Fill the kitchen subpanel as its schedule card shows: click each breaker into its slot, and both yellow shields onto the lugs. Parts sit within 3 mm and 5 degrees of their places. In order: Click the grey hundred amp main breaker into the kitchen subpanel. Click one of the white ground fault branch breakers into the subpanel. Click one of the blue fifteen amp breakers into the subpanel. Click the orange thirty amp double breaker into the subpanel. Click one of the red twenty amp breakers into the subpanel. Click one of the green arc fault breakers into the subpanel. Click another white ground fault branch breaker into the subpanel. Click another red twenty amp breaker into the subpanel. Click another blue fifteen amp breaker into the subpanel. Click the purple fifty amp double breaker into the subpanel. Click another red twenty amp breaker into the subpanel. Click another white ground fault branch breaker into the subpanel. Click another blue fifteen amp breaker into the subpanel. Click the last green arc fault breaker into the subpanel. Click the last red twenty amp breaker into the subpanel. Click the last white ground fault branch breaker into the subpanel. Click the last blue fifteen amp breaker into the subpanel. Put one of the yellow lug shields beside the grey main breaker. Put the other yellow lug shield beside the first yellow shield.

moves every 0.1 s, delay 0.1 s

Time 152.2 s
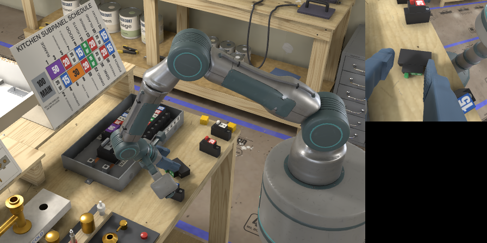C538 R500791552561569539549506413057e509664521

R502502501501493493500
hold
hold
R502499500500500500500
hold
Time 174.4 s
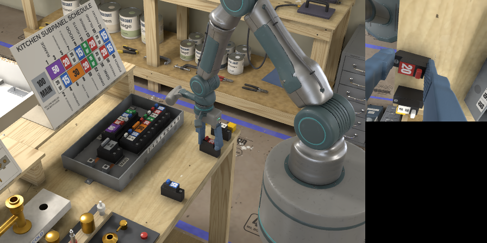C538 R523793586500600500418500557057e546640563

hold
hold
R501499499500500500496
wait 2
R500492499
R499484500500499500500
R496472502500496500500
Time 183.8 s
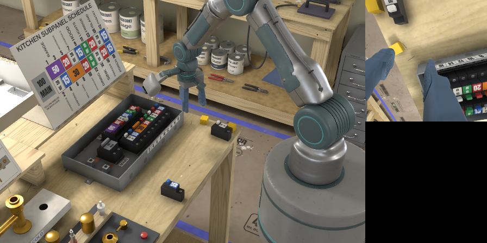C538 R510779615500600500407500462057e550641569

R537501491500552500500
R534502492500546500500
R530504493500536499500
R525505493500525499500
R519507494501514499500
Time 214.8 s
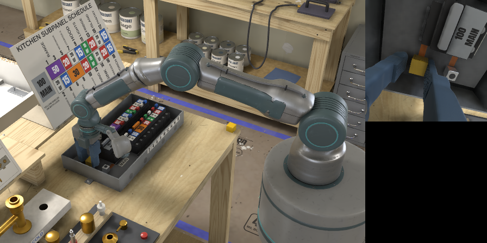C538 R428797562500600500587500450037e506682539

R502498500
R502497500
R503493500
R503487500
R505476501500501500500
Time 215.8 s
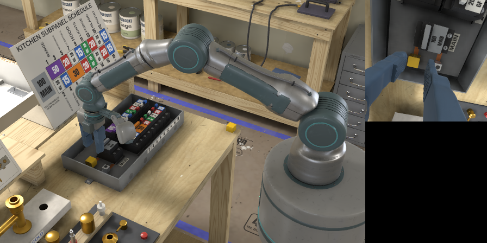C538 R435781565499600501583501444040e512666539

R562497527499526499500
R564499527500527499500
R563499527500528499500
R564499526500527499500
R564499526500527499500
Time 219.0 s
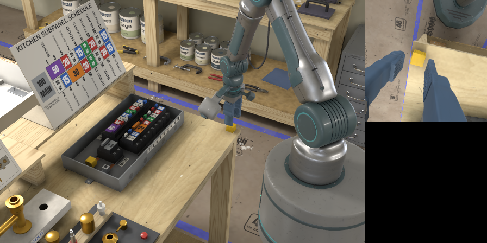C538 R548793613500600500443500418041e565641578

R500517500
R502514501
R502510501
hold
R501501499
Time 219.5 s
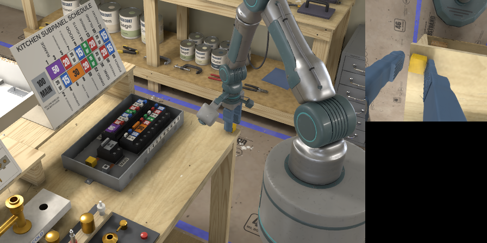C538 R548800613500600500440500420041e563647583

hold
R501499498500500500483
hold
hold
hold
hold
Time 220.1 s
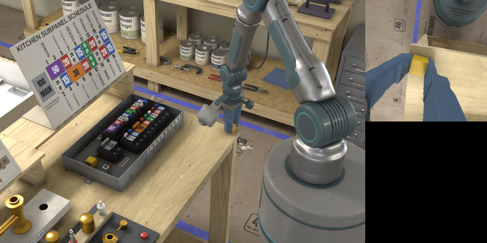C538 R548801613500600500440500420027e563648583

hold
R499491499500500500496
R497482497500499500500
R488471492500496500500
R477466485500492500500
R461466477500484500500
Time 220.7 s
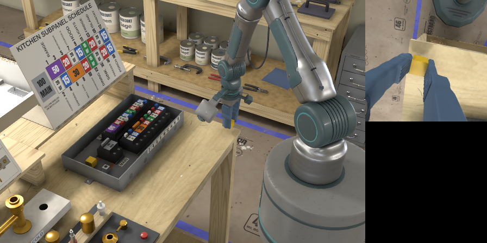C538 R543791611500600500444500417027e563640576

R450471471500477500500
R443478467500472500500
R441485466499470500500
R440490465499470500500
R440493465499470501500
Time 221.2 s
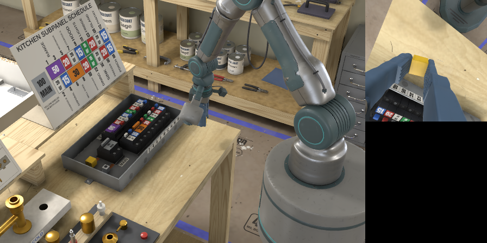C538 R519782597501600501483501401027e553635563

R440495464500469501500
R439497464500469501500
R439498464500470501500
R439499465499471501500
R439500465499471501500
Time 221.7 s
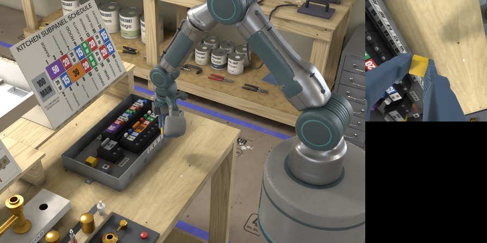C538 R488780580500600501536501407027e537639550

R440500465499471500500
R440499465500471500500
R440499466500471501500
R445500469500475501500
R451503472500480501490
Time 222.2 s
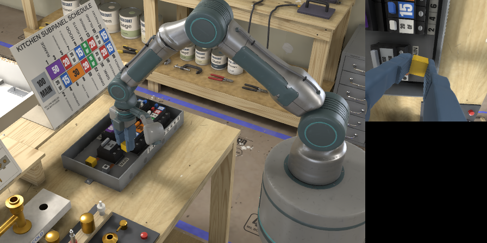C538 R456780562501600500577499437027e522649539

R461512478500487501500
R472520484
R486521493500498501500
R496516498
R501508501
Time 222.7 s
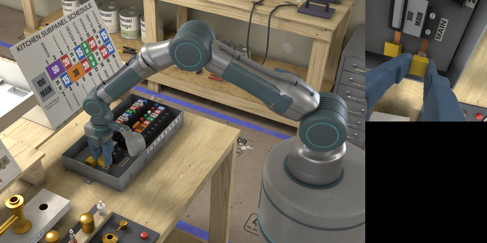C538 R441788554501600501587499450027e512663534

hold
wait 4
R503498501
R503498502
hold
hold
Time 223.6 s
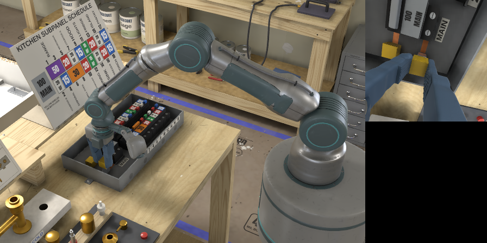C538 R441790554500600501587500450027e512664534

hold
R503500500499500501500
R504502501
R503503501
R502503500
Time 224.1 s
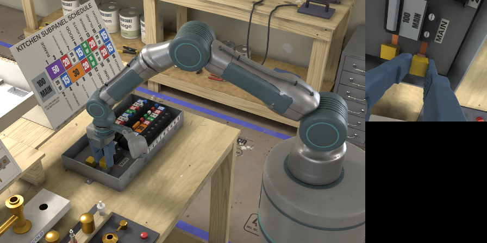C538 R442790555500600500587500450027e512664535

R501503500
R501503500
R501504500
R502504500
hold
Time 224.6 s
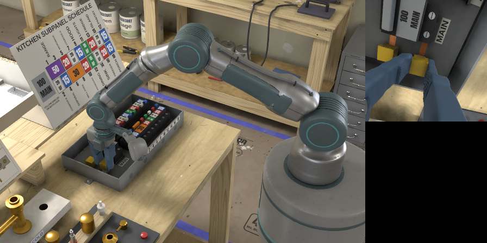C538 R442793555500600500587500450027e511665535

hold
hold
R501502500
R501506500
R501509500
R501510501
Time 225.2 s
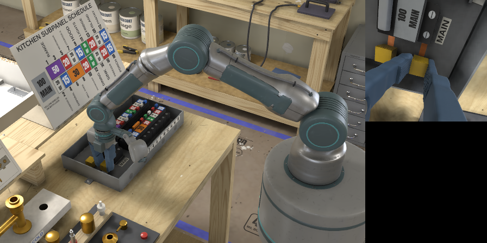C538 R442795555500600500587500450027e510667535

R501510501
R502510500
R502508500
R502508500
R502507500
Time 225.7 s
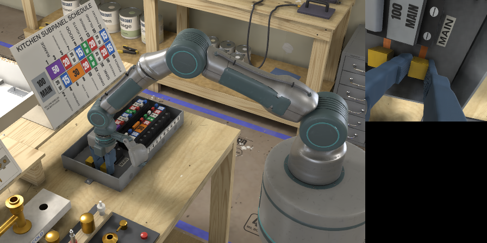C538 R441799555499600500587500450027e509670536

R502505500
R502498500
R502491500
R502489500
hold
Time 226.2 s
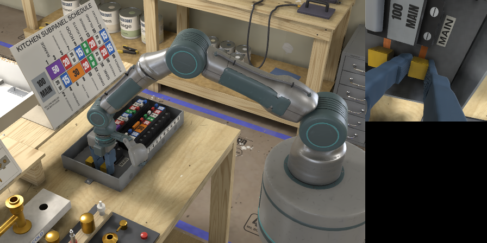C538 R441798555500600500587500450027e509669536

hold
hold
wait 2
R502500500
R502503500
R501508500
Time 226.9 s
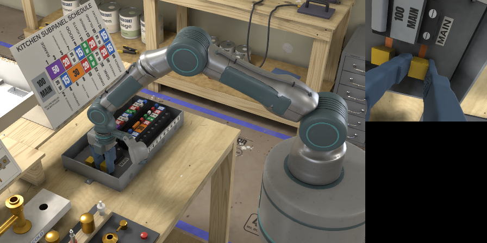C538 R442797555500600500587500450027e510668535

R501512500
R501512500
R502512500
R502511500
R502508500
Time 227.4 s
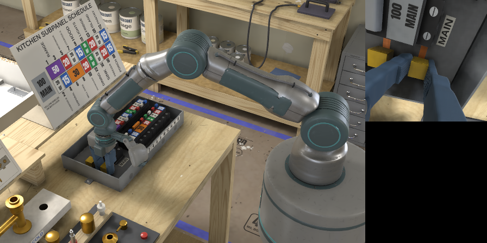C538 R442799555500600500587500450027e509671536

R502500500
R502491500
R502489500
hold
hold
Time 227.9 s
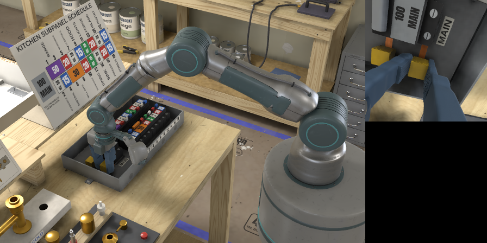C538 R442797555500600500587500450027e510668535

hold
hold
hold
R501498500
hold
R501498499
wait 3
R501501500
R501504500
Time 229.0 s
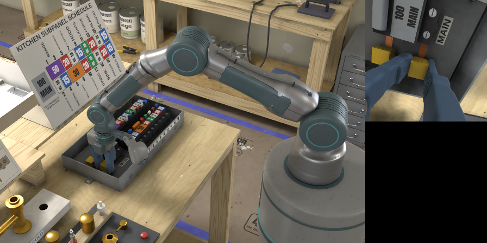C538 R442797554500600500587500450027e510668535

R501510500
R501514500
R502514500
R502515500
R502514500
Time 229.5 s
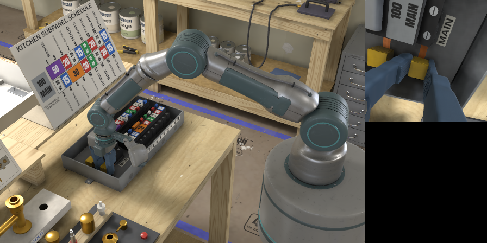C538 R441799555500600500587500450027e509671536

R502511500
R502501500
R502491500
R502489500
R502490499
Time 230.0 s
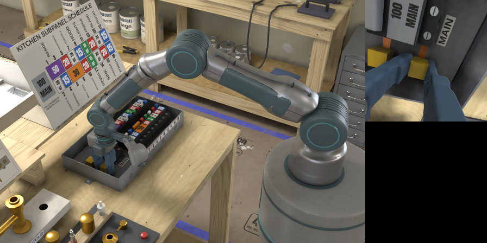C538 R441799555500600500587500450027e509670536

hold
hold
R501500500
R501502500
R501503500
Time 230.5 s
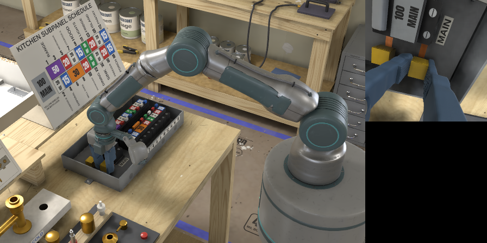C538 R442797554500600500587500450027e510668535

R501502500500500500510
hold
hold
hold
hold
R502497500
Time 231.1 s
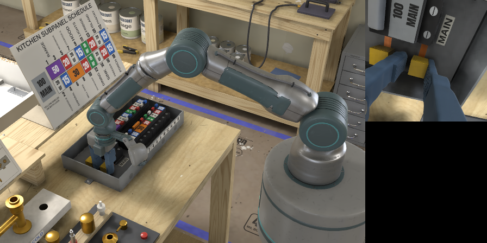C538 R441798554500600500587500450037e509669535

R503495500
R503490500
R502485500
R501482500
R500484501500500500489
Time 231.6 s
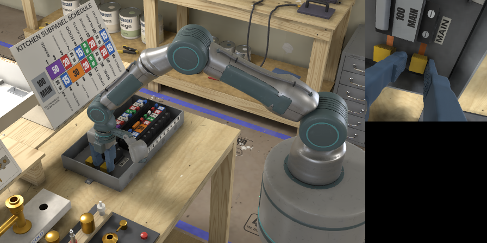C538 R442794554500600500587500450037e511667535

R497488503
R494492505500500500476
R492496506
R492499505
R495500504
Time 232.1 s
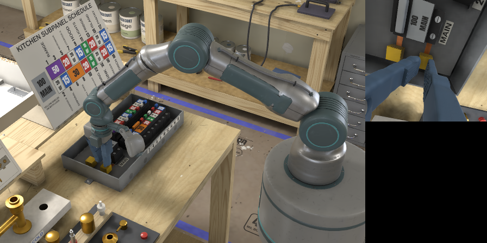C538 R439790556500600500587500450013e511666535

hold
hold
hold
R501502500
R501505500
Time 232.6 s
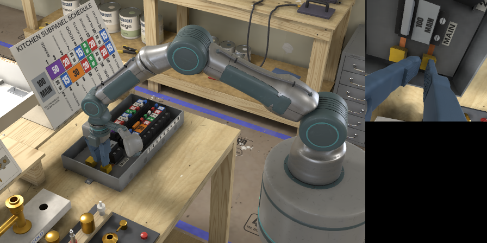C538 R438790557500600500587500450013e510667536

R501506500
R501505500
R502506500
R502509500
R502511500
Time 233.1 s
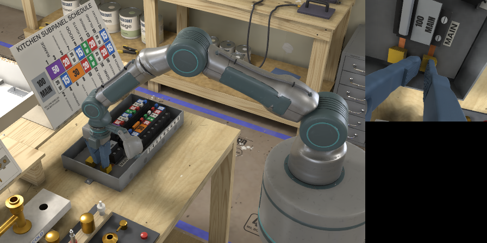C538 R438792557499600500587501450013e510669536

R502512500
R502512500
hold
hold
R502506500
R502500500500500500515
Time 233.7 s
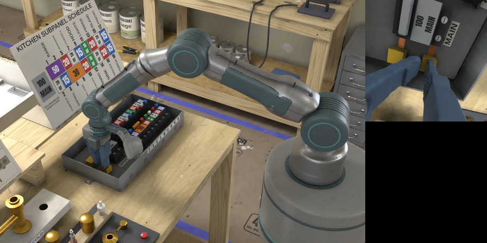C538 R438793557500600500587500450013e509670536

R503495499
R504490499500500501527
R508489496
R512492495
R512499494
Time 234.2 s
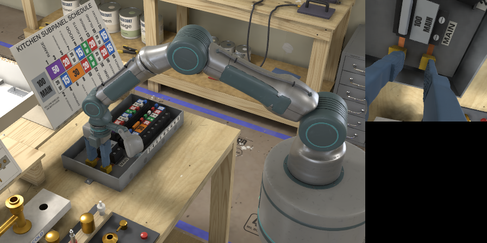C538 R439790556499600500587500450041e511666536

R510502495
R506507497
R504510499
R501512500
R500510501
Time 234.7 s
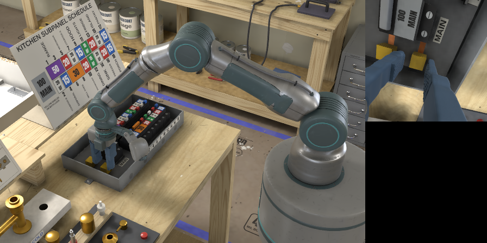C538 R442793554499600500587500450041e511665535

R500506501
R500503501
hold
hold
hold
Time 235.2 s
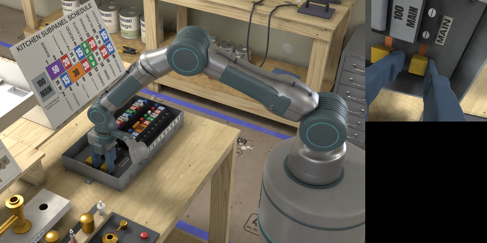C538 R442797554500600500587500450041e510668535

R501498500500500500483
hold
hold
hold
R502499500
hold
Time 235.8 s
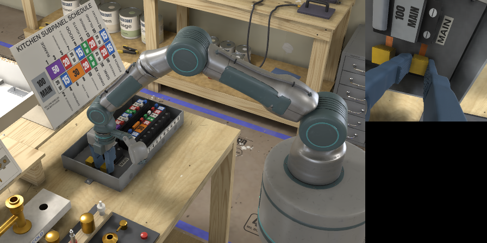C538 R441797554500600500587500450027e510668535

hold
hold
R502498500
R502497500
hold
hold
R502498500
hold
hold
hold
R502498500500500500510
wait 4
R502497500
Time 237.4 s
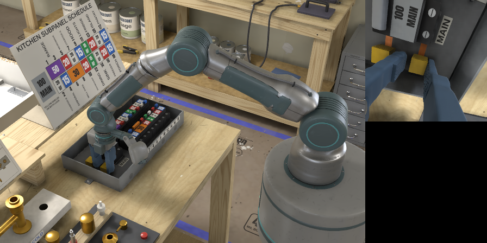C538 R442796554500600500587500450037e510668535

R502493500
R502487500
R502480500
R502469500
R502462501500501500540
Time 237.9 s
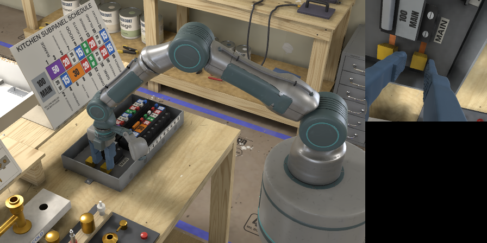C538 R442789554500600500587500450037e512662535

R502462502500504500540
R503465504500510500540
R504465507500521500540
R506462512500533500537
R509457520500543500500
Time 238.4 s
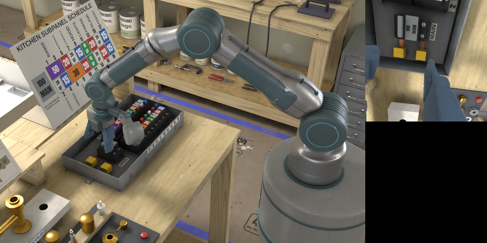C538 R443772556499600500574500433084e517654534

R512454528499549500500
R515454535499551500500
R517458541499550500500
R518463544500547500500
R517469543500541500500
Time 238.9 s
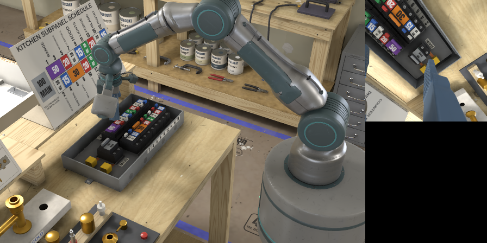C538 R449751573500600499497499400090e527644539

R515476538500533500500
R512483530500525500500
R509489520501516500500
R506493512501509500500
hold
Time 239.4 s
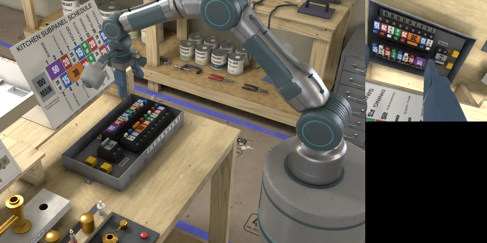C538 R455742588500600500451500413090e533641546

R502498501500501500500
hold
hold
hold
hold
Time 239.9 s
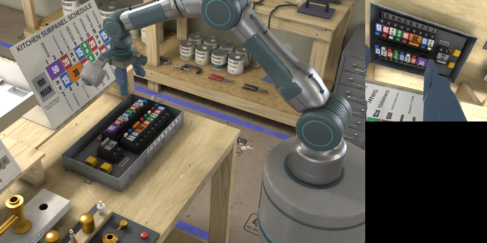C538 R456741589500600500450500414090e533641547

hold
hold
hold
hold
hold
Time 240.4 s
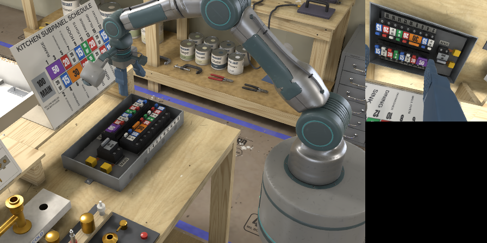C538 R456741589500600500450500414090e533641547

done
